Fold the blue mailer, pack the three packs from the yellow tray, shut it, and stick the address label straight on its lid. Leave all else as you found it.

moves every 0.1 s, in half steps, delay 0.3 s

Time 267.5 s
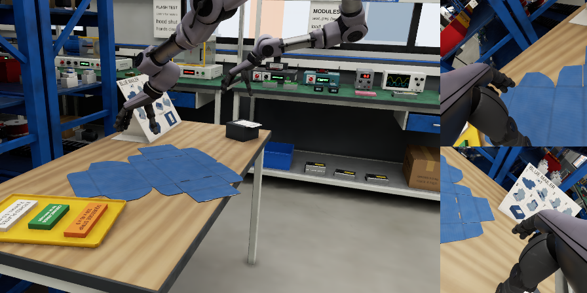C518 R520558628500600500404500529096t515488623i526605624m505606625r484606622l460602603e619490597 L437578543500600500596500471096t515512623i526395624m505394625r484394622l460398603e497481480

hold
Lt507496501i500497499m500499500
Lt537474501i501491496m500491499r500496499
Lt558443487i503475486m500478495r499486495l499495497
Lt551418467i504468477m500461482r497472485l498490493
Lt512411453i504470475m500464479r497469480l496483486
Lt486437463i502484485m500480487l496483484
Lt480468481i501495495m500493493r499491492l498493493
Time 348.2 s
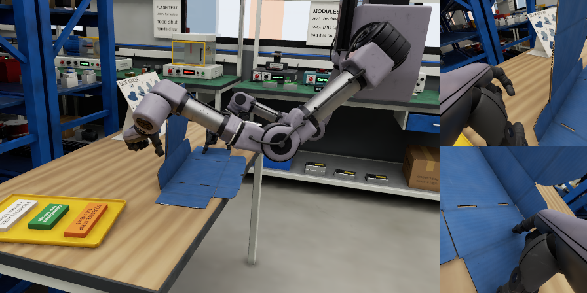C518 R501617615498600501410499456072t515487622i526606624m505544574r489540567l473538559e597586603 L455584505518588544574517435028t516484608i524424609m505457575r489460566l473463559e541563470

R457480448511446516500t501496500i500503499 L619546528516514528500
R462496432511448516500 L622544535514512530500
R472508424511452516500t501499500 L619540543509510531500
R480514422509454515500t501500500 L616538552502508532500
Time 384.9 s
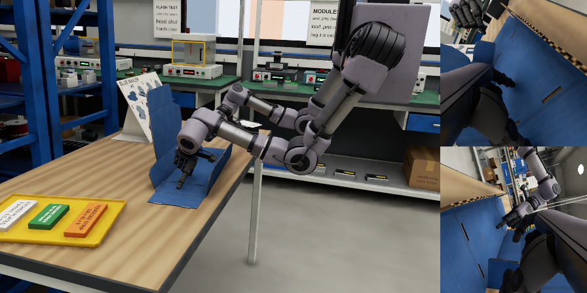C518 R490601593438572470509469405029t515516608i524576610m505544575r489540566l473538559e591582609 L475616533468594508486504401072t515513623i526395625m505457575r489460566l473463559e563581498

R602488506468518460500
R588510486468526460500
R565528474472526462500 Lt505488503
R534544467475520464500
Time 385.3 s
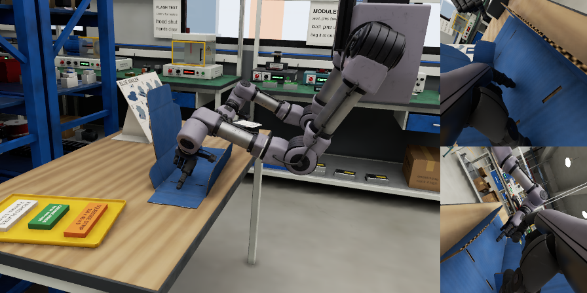C518 R504596597452579461500456410029t515516608i524576610m505544575r489540566l473538559e601581620 L475616533468594508486504401071t516513623i526396625m505457575r489460566l473463559e563581498

R509550466482512468500
R499534478491506480500
hold
hold
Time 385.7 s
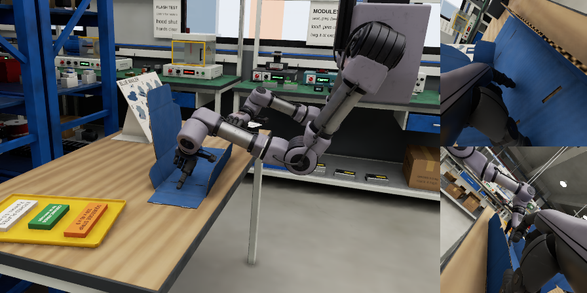C518 R518601591468581452470443424029t516516608i524576610m505544575r489540566l473538559e617582621 L475616533467594508487504401071t515513623i526396625m505457575r489460566l473463559e563580498

hold
hold
hold
Lt505489503
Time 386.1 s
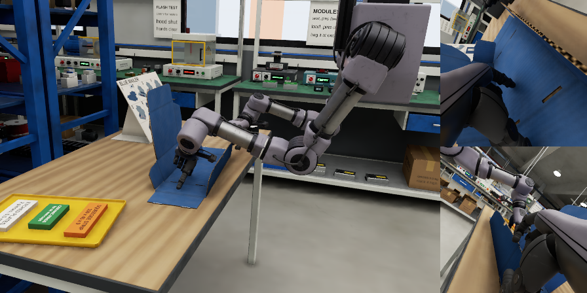C518 R518605589473582449463443427029t516516608i524576610m505544575r489540566l473538559e616584617 L475616533467594508487504401071t515512623i526396625m505457575r489460566l473463559e563581498

Lt505490503
Lt505491503
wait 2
R479496511
R452494520499500497500
R439492512 Lt505491503
R440496498
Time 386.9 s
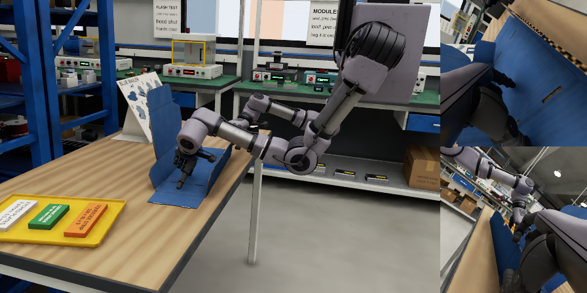C518 R518605589473582449463443427029t516516608i524576610m505544575r489540566l473538559e616584617 L475616533468594508487504401071t515512623i526396625m505457575r489460566l473463559e563581498

R444498484
R447500472 Lt504491503
R456500457t499501500
R467500447500498500500
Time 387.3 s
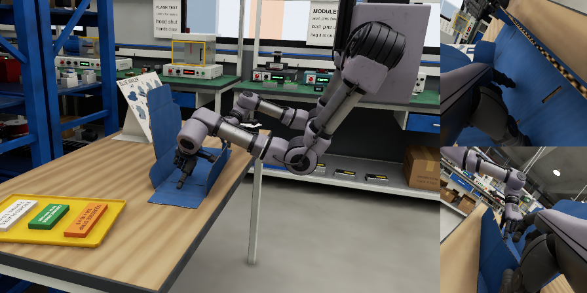C518 R506604591474582449462443427029t516516608i524576610m505544575r489540566l473538559e602583615 L475616533467594508487504401071t515512623i526396625m505457575r489460566l473463559e563581498

R483502440500488500500t499501500
R497502440502480501500
R512502442502474501500
R526502446500470500500
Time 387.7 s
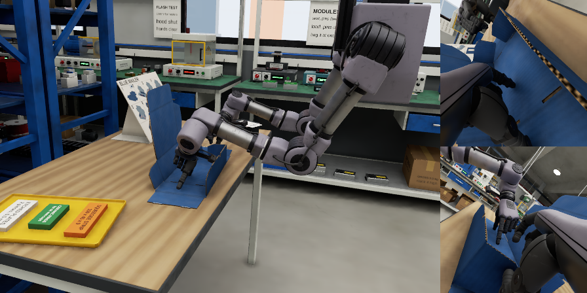C518 R495604582475582448463442427029t516516608i524576610m505544575r489540566l473538559e591583605 L475616533467594508487504401071t515512623i526396625m505457575r489460566l473463559e563581498

R533500454498472499500
R533500466500478500500
R522502483500488500500
hold
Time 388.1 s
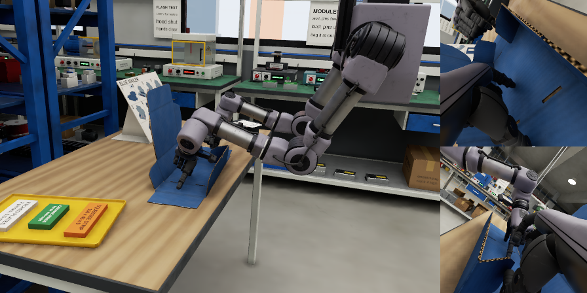C518 R497604570484582445478443421029t515516608i524576610m505544575r489540566l473538559e585582596 L475616533468594508487504401071t515512623i526396625m505457575r489460566l473463559e563581498

Rt501501500
hold
hold
Rt501500500 Lt504492502
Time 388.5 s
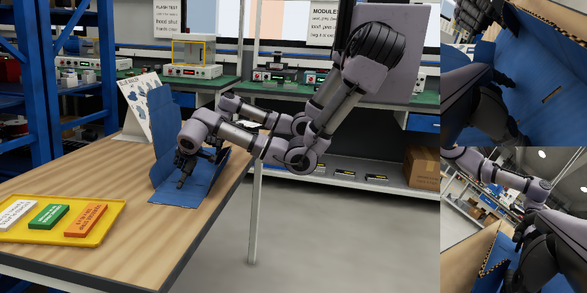C518 R501604565490582443486442419028t515517608i524576610m505544575r489540566l473538559e584582593 L475616533468594508487504401071t515512623i526396625m505457575r489460566l473463559e563581498

hold
hold
hold
Rt500499500
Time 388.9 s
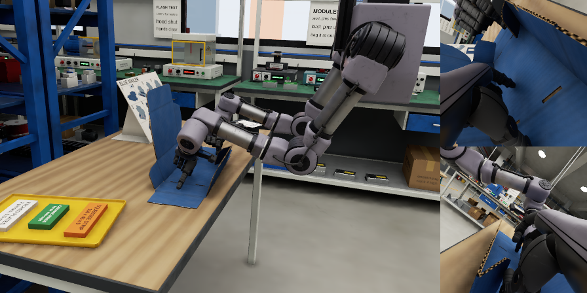C518 R501604565490582443486442420028t515517608i524576610m505544575r489540566l473538559e584582593 L475616533468594508487504401071t515512623i526396625m505457575r489460566l473463559e563581498

Lt504491503
hold
hold
hold
hold
